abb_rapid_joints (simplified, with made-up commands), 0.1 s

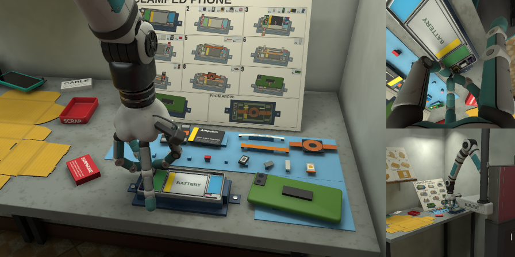R joints -4 31 119 -3 30 -97, 515 30 36, 0 -2 -100, -24 97 -2, 10, tips 0 -13 132, 103 -33 137, 8 11 133, -8 11 133, -104 -34 136. Torso joints 689. Base. Camera 81 -281 485, 74 37 -57, 42 -91 -4
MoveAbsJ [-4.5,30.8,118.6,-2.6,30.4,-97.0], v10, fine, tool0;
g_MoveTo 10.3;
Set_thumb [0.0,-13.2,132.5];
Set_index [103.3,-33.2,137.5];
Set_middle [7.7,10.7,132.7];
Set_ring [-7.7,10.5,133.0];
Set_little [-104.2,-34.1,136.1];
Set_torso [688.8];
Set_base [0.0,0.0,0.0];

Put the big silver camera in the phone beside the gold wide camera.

MoveAbsJ [-4.4,31.6,118.6,-2.8,29.6,-97.1], v40, fine, tool0;
g_MoveTo 0.0;
Set_thumb [0.0,-11.0,130.9];
Set_index [107.6,-34.7,133.4];
Set_middle [6.6,8.9,130.9];
Set_ring [-5.8,8.5,131.4];
Set_little [-104.0,-34.1,136.3];
